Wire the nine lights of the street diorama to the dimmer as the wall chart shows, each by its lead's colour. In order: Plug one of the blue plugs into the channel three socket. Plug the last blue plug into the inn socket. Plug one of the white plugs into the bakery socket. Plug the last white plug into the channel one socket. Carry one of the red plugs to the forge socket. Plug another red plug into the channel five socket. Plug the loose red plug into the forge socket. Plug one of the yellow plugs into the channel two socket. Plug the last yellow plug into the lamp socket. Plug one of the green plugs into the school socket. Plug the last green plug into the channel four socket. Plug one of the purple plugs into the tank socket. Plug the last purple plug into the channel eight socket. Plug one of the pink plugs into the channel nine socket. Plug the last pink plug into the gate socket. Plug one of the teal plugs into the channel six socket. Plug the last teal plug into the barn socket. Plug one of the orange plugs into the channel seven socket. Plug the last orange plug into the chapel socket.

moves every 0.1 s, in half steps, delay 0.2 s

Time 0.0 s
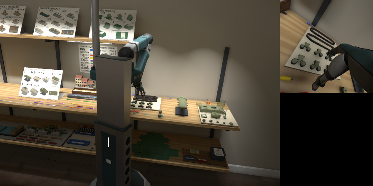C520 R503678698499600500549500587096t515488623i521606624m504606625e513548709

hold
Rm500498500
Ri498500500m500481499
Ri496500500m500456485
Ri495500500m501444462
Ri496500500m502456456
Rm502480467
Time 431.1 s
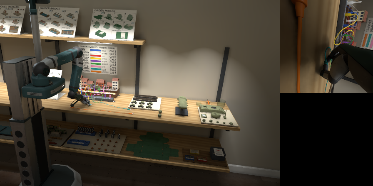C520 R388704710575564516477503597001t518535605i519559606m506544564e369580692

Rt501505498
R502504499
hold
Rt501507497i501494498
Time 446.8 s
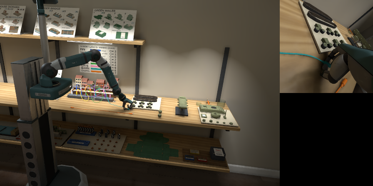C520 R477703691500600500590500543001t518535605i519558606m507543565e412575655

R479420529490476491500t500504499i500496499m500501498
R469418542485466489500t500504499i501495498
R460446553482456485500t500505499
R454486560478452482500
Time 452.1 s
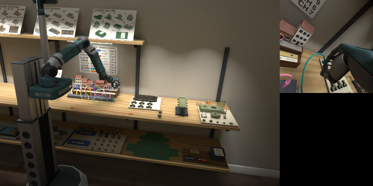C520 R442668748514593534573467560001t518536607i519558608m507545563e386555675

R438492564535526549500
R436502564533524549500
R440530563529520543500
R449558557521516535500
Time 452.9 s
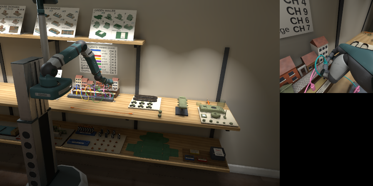C520 R421679772483573566596496529001t518536607i519558608m507545563e380570688

R501524497500500500500t502516490i503484489
Rt501513492i502488493m500501499
Rt501509495i501492496
hold
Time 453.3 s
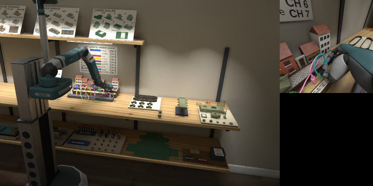C520 R421687773482573566595496530001t518536607i519558608m507545562e381576690

R500500500
Rm500500501
R500502500497498499500
R501504502495498498500
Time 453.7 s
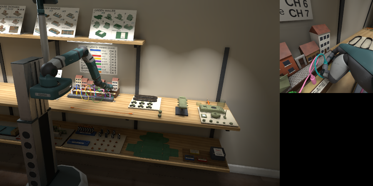C520 R421688773482573566595496530001t518535607i518558608m507546562e381576690

R499506503493496498500
R499508503493496498500
R499506503
R501502502497498499500
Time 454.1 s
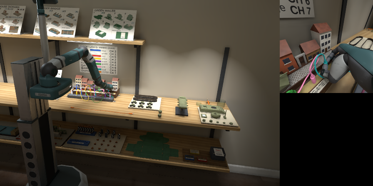C520 R421689773482576562595496532001t518535607i518558608m507546563e381577690

hold
R500498500500500500500
hold
R499502498
R499506498
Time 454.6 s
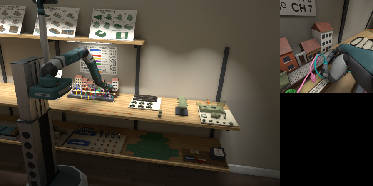C520 R421689774481577562594496533001t518535607i518558608m507546563e381577690

R499508498
R500508500
R501508497
R504506494t501511494i502490494
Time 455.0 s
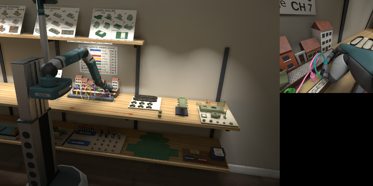C520 R421691774481576562594496533001t518536607i518558608m507546563e381578691

R504506492t501513493i503488493
Rt501514492i503487492
Rt500516490i502486491
Rt501518489i500485490
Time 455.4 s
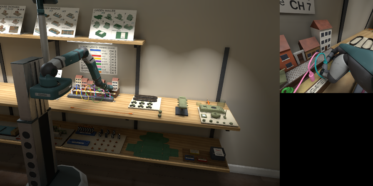C520 R421691773482577562594496533001t519535606i522557608m507546563e381578690

R502502499500500500500t501519488i503484489
hold
R499502498
R499502496
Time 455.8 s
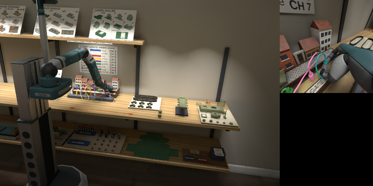C520 R421691773482576562594496533001t519535607i518558608m507546563e381578690

R499504496
R499508496
R499510496
R500512496
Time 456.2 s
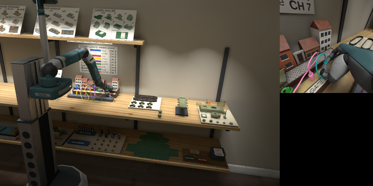C520 R421691773482576562594496532001t519535607i518558607m507546563e381578690

R501516497
R499516498
R499516498
R499518498
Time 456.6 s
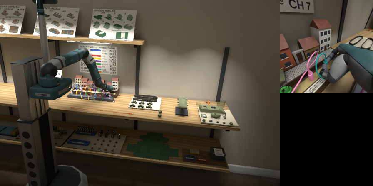C520 R421692772482576562595496532001t520535607i518558607m507546563e382579691

R499520498
R499520498
R499516498
R499518498
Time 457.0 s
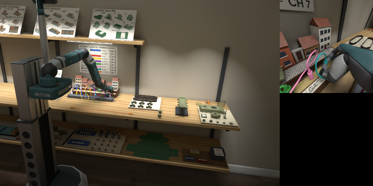C520 R421693772482576562595496532001t520535606i518558607m507546563e382580691

hold
hold
R497506499
R496498501i503484491m500499500
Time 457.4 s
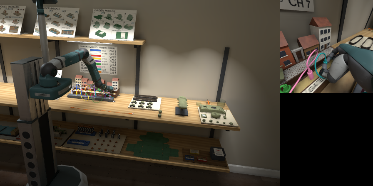C520 R421693772482576562594495532001t521535606i518558607m507546563e382580691

R496496501t499513493i502489494m500499503
Rt498502497i500500498m500499506
Rt498494500i499507500m499499510
Rt498492500i499508500
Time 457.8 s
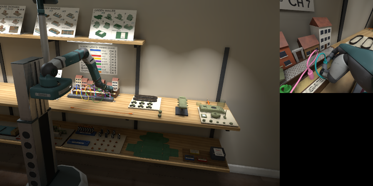C520 R421693772482577562594496533001t520536607i518558608m507544565e381580691

Rt498491501i499508501m500499504
Rt499495500i499504500m500500502
Rt500499500i500501500m500500502
R501498497i500499500
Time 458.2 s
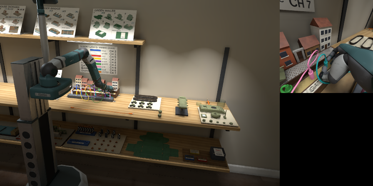C520 R421693772482576562594496533013t517527606i517567607m506543573e381579691

R505490485500502500500
R507480474500504500500
R508456476
R505430485500502500500
R500406489
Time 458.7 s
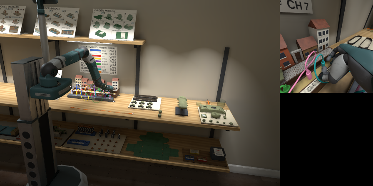C520 R422688768483576562595496531012t518528606i517566608m506544574e382574689

R493394486
R478400463
R464416439
R456440427
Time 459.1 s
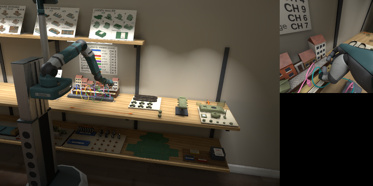C520 R422670766483576562595496530012t518528606i517566608m506544574e378555681

R456464427
R462478439499500503500
R471486455
R482492475500500500500
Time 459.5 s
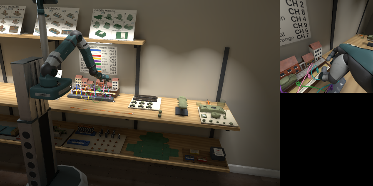C520 R413658750484576562595496530012t518528606i517566608m506544574e373542672

hold
hold
hold
B499500500
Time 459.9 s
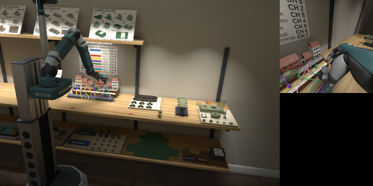C520 R410656746484576562595496529012t518528606i517566608m506544574e371540671

B492500500
B480500500
B465500500
B453500500
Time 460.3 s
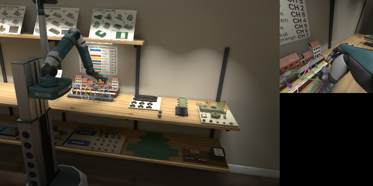C520 R409657746484576562595496530012t518528606i517566608m506544574e368540671

B444500500
B440500500
B439500500
B443500500
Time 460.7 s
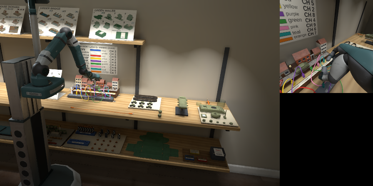C520 R388657749484576562595496530012t518528606i517566608m506544574e346540675

B450500500
B461500500
B474500500
hold
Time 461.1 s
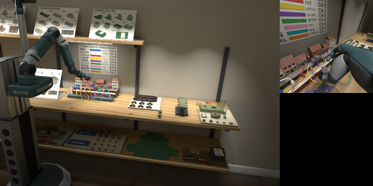C520 R364656753484577562595496530012t518528606i517566608m506544574e324540678

hold
hold
hold
hold
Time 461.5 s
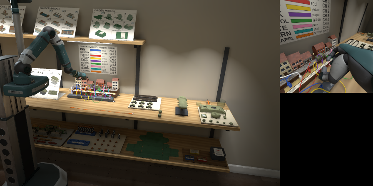C520 R361657753484576562595496530012t518528606i517566608m506544574e322540678

hold
hold
hold
hold
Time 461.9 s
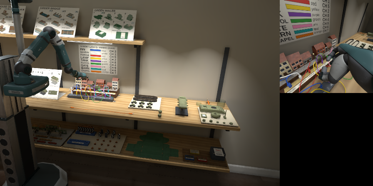C520 R361657753484576562595496530012t518528606i517566608m506544574e322540678

R498504490497506510500
R501510478494512519500
R500514470492520529500
R499518464487524535500
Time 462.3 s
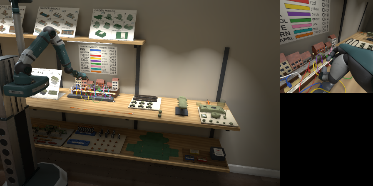C520 R360658751481577562597503525012t518528606i517566608m506544574e322539677

R499522458485530540500
R498524454484536542500
R497526452482538543500
R496526450479540542500
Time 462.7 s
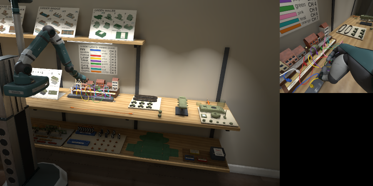C520 R359662743473576560595532503012t518528606i517566608m506544574e322537675

R494524451479542540500
R494524451476542539500
R494526451475542535500
R493526452474542533500
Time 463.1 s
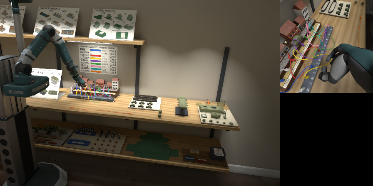C520 R358668732468575557576556469012t518528606i517566608m506544574e323537673

R491526452471544532500
R489524453470546528500
R489526453469546526500
R488526456467544525500
